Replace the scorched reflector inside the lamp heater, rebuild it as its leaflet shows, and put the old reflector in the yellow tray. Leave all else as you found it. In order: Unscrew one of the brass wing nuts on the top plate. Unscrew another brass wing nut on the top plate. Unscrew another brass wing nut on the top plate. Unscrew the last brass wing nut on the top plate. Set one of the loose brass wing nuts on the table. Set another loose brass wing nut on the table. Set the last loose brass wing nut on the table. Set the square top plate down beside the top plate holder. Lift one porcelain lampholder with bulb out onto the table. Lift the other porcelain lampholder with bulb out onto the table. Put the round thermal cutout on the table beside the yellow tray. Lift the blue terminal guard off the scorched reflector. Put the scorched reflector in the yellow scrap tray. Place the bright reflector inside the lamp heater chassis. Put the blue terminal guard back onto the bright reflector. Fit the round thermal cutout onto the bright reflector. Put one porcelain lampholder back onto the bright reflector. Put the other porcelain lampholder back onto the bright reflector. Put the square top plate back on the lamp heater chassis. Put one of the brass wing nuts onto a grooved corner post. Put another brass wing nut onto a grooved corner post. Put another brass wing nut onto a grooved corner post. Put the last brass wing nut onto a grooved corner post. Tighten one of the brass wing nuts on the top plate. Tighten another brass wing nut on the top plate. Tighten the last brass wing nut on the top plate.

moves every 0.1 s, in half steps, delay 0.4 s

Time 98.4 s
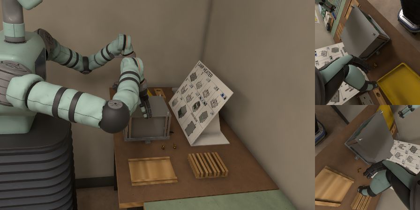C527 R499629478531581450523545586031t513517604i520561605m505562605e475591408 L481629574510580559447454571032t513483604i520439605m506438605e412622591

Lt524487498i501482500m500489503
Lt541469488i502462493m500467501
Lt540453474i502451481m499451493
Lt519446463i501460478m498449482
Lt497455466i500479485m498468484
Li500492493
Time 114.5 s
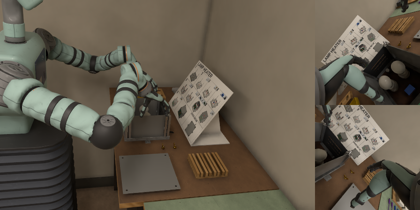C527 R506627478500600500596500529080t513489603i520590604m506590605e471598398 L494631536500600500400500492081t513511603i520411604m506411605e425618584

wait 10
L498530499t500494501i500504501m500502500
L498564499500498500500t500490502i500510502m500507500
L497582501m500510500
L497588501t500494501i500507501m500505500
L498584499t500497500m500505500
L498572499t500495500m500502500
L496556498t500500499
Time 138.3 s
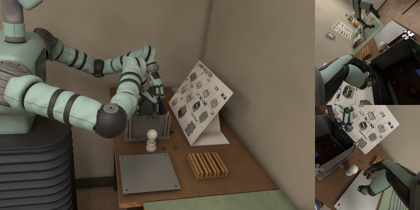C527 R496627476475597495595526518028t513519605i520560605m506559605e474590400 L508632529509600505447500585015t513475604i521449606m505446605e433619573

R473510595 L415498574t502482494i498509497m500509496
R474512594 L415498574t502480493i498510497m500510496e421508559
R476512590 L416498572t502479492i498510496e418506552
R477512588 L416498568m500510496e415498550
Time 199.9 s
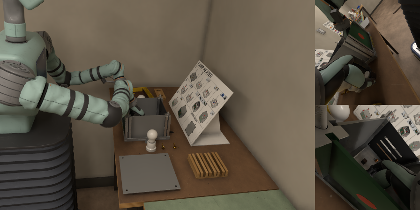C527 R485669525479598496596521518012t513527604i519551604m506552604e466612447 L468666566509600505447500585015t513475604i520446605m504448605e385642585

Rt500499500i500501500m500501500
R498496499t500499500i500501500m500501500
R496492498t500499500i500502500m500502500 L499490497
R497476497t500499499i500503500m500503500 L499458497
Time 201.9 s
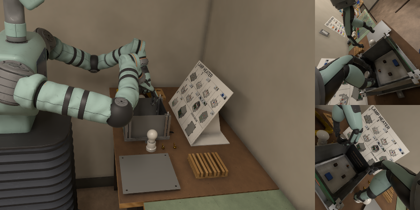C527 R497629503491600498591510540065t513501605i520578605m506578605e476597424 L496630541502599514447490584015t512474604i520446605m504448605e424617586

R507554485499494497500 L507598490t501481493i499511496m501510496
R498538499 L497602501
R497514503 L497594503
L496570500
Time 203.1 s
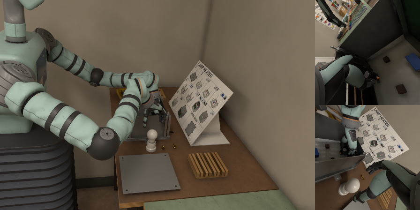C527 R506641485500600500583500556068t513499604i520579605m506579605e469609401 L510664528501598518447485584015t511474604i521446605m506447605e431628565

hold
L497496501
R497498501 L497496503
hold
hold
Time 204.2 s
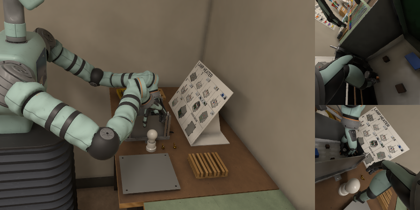C527 R506641486500600500583500556068t513499604i520579605m506579605e469609401 L510664528501598518447485584015t513474604i521446605m506448605e431628565

R496540500 L497502501
R497540501 L495500502
R497540501 L493502506
R498538499 L494502508
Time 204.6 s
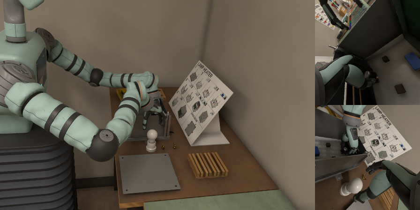C527 R506645486500600500583500556068t513499604i520579605m506579605e468611401 L509665528501598518447485584015t513474604i521446605m506448605e431628565

R498534499 L492502507498500499500
R497528503 L492502507493500497500
R497524503 L493502506488500492500
R497520501 L494504504488500492500
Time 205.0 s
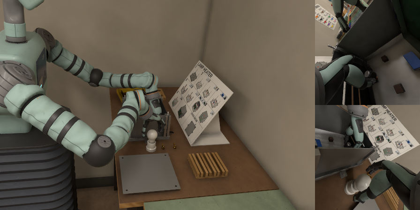C527 R506655486500600500583500556068t513499604i520579605m506579605e465616402 L509666529501598518447486584015t513474604i521446605m505448605e430628565

R496516498 L495504502490500493500
R496512498 L496504500489500495500
R498506499 L496502500493500497500
hold
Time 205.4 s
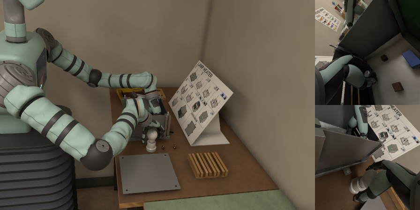C527 R506662486500600500583500556068t513499604i520579605m506579605e463620402 L509666529504599513447491584015t513474604i521446605m505447605e428630567

hold
hold
L496502498
L496506498
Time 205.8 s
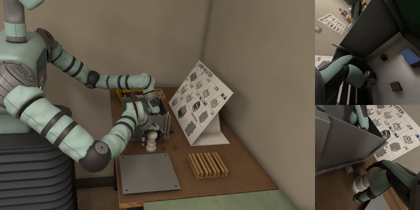C527 R506666486500600500583500556068t513499604i520579605m506579605e462622402 L509667530508599506447499585015t513474604i520446605m505447606e425632567

L496508498
L496506498
L496504498
R498498499
Rt500503500i500496500m500497500
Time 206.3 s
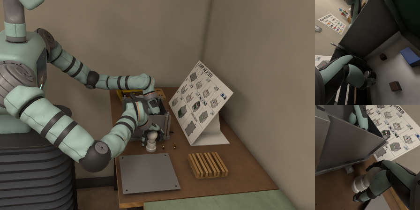C527 R506666486500600500583500556068t513499604i520579605m506579605e462622402 L509668530508599506447499585015t513474604i520446605m505447606e425633567

Rt500505500i500494500m500494500
Rt500505500
Rt500505500i500494500m500495500
Rt500505500i500494500m500495500
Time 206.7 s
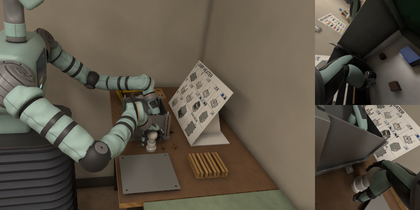C527 R506666486500600500583500556068t513499604i520579605m506579605e462622402 L509669530509599506447500585015t513474604i520446604m505448605e425633567

Rt500505500i500494500m500495500
Rt500505500i500495500m500495500 Lt504481493
Rt500505500i500495500m500495500
Rt500505500i500495500m500495500
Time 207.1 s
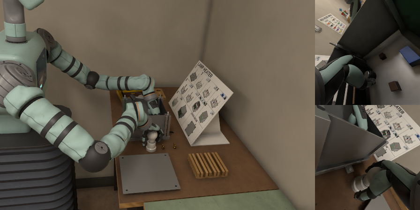C527 R506666486500600500583500556057t513504604i520573605m506574605e462622402 L509669530509599506447500585015t513475604i520446604m505448605e425633567

Rt500505500i500495500m500495500
Rt500504500i500496500m500496500
Rt500504500i500495500m500496500
Rt500504500i500496500m500496500
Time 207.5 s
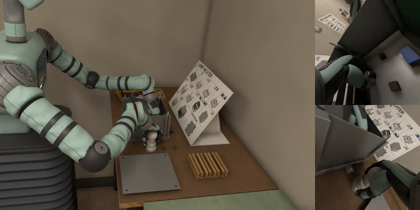C527 R506666486500600500583500556045t513509604i520566605m506568605e462622402 L509669530509599506447500585015t513475604i520446604m505448605e425633567

Rt500504500i500496500m500496500
Rt500501500i501500500m499500500
Rt500509498i500497499m500497499
Rt501517496i499493498m500493498
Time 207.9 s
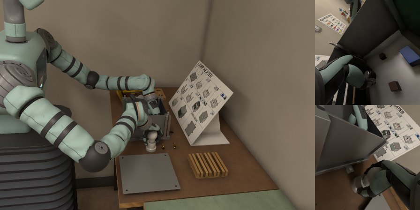C527 R506666486500600500583500556035t513514604i520561605m506562605e462622402 L509669530509599506447500585015t513475604i520446604m505448605e425633567

Rt502522494i499490497m500490497
Rt502520495
R498494499t502521495i499488498m499489497
R498486499 L496500498
R498476499 L496496498
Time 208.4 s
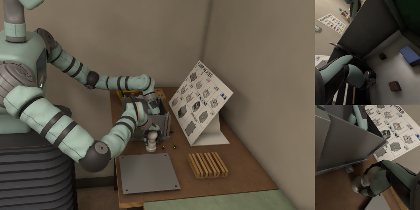C527 R506666486500600500583500556030t513517604i520559605m506561605e462622402 L509669530509599506447500585015t513475604i520446604m505448605e425633567

R498472499i498488497 L496494498
R498474499
R496482498 L495494498
R496490498
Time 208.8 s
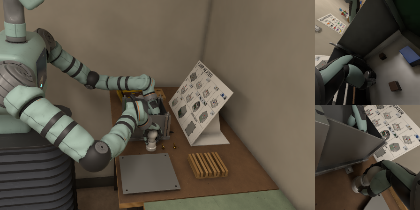C527 R506664486500600500583500556028t513518604i521558606m505560605e463621402 L509669530509599506447500585015t513475604i520446604m505448605e425633567

R498494499
hold
hold
hold
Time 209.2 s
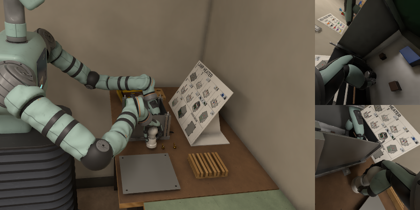C527 R506661486500600500583500556028t513518604i520558606m505559605e464619402 L509669530508599506447500585015t513475604i520446604m505448606e425633567

L496496498
L496498498t503485495i498509497m500508496
Lt501495499i499503499m500503499
L496496498t500501500i500499500m500499500
L496494498t500501500i500499500m500498500
L496490498t500501500i500498500m500498500
L496472498t500502500i500498500m500497500
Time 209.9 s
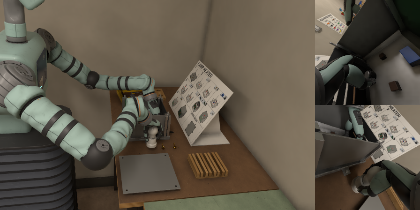C527 R506660486500600500583500556028t513518604i520558606m505559605e464619402 L509669530508599506447500585015t513475604i520446604m505448605e425633567

R496490498 L496450498t500506500i500494500m500493500
R496460498 L497426501t501510500i500491501m500489500e516480509
R498426499 L498408499t500508500i500493501m500492500
R497406501 L498396499t500504500
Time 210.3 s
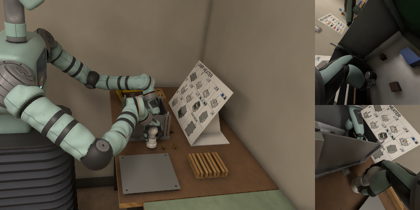C527 R506660486500600500583500556028t513518604i520558606m505559605e464619402 L509668530508599506447500585020t513477604i520444605m505445606e425633567

R499396502e529440504 L497392503
R497396512499504502500e532434517 L492398514497492501500t500505500i500494500m500495500
R494404528497506503500 L485412528497484501500t500511500i500489500m500489500
R488438560492512507500 L478446545497474503500t500514500i499486500m500486500
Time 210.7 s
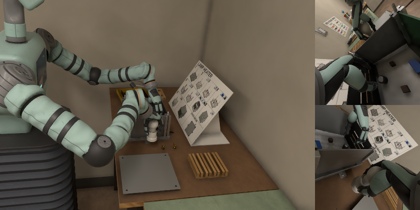C527 R506650486500600500583500556028t513518604i520558606m505559605e466616401 L509651529509599506447500585038t513486604i520436605m505435606e428628570

R485472592487518509500 L471476559497466503500t500511500
R483490606485520509500 L468494567497464503500
R483498606488522508500 L470498567494464504500e458510536
R483514596490520508500 L469498565494464504500e459510532
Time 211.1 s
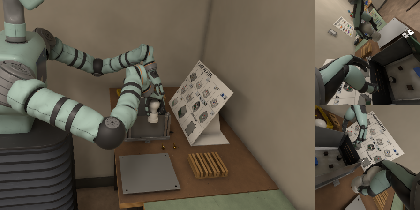C527 R505630491498600499585502553028t513518604i520558606m504559605e472602405 L507630534508600506439500580051t513492605i521428606m505428606e431619577

R484536579490516507500 L468498560497462503500e458504534
R491564544495510502500i498487496m501491497 L469498559498462504500e458500534
R496588514 L471498559498464504500e458498529
R499598497 L471506559497464503500e455502526
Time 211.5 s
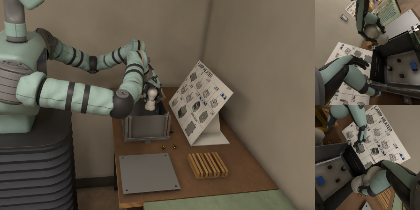C527 R502629513490599489592514538028t513518604i520558606m504559605e476594432 L500629548504600503420502560068t513501605i520421606m505421606e423619586

R498590495 L473518556497466503500e453508521
R497566497 L481542537499478502500e463524503
R497540497 L491556516499490502500e476534489
R500520496 L497540503
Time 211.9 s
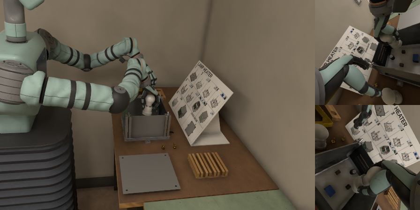C527 R500645522486598486593518531028t513517604i520558605m505559605e472598446 L493630562502600501406501534068t513501605i520421606m505421606e413620594

R500506496 L499514497
L498502495
hold
hold
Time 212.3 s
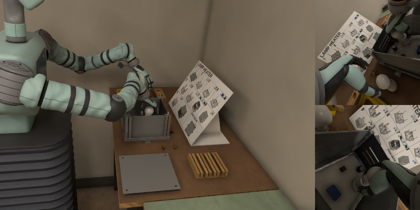C527 R500658522486598486593517532028t513517604i520558605m506559605e469606447 L490640570500600499402500521068t513501605i520421606m505421606e404624595

hold
hold
hold
hold
R498496495 L500496496
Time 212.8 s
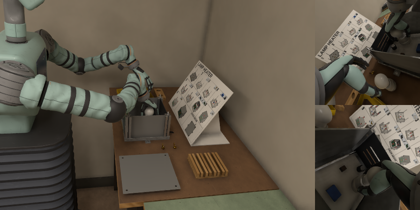C527 R500659522487598486593517532028t513517604i520558605m506559605e469607446 L490641569500600500402500521068t513501605i520421606m505421606e403625595

hold
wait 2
R498502499
R496506498
R497506497
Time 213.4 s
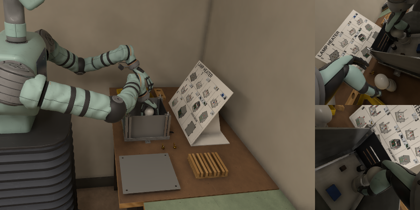C527 R500659521487598486593517532028t513517604i520558605m506559605e469607446 L490641569500600500402500521068t513501605i520421606m505421606e403625595

R497502497
R499498493
R500498489
R500500485504498502500t503521494
R498500484505496502500
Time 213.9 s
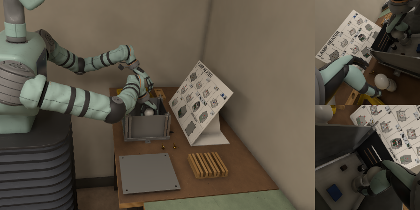C527 R500660521487598486593517532028t513517604i520558605m506559605e469608446 L490641569500600500402500521068t513501605i520421606m505421606e403625595

R497498488508504501500
R496500489511512500500
R493498492511500500500 L496496498
R490498493512488499500
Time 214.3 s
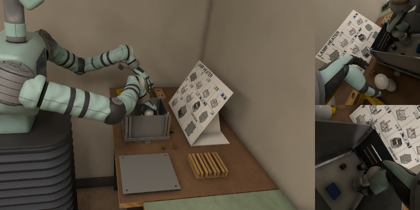C527 R500660520486598487593517532028t513517604i520558605m506559605e469608444 L490641569500600500402500521068t513501605i520421606m505421606e403625595

R489496495508500493500
R488496497503514488500
R488498497504506486500
R488500497508492488500
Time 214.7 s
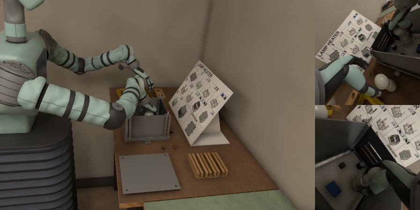C527 R500661518486599495593515533028t513518604i520558605m506559605e470611437 L490641569500600500402500521068t513501605i520421606m505421606e403625595

R493500497507492490500
R495500498503500493500
R496500498500502496500 L499496497
hold
